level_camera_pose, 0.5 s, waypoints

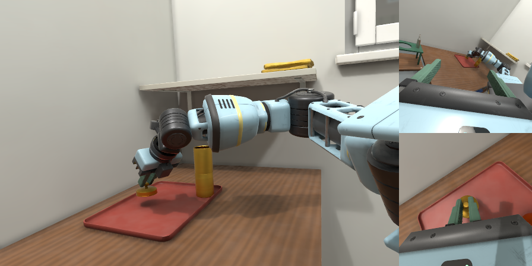R -158 198 704, -48 71 52, 74 0 67, 15. L 31 -19 -14, -43 7 90, 85 -31 43, 110. Base. Camera 270, -1 11 99, 100 6 0
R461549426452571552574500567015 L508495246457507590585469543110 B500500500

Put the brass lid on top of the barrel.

R486516435464570561586501550000
